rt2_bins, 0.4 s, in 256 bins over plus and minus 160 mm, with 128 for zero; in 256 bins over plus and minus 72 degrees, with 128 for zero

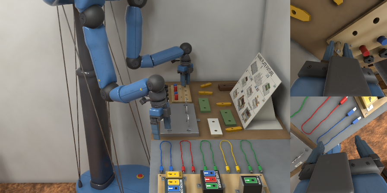R 475 -329 139, 13 -4 -99, -4 -100 4, 94. L 301 388 47, 0 0 -100, -34 -94 0, 30. Base. Camera 1046 -1546 964, -42 79 -44, 89 46 -3

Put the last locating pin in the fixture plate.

0 128 128 128 128 128 128 0 128 128 128 129 128 128 255 128 128 128
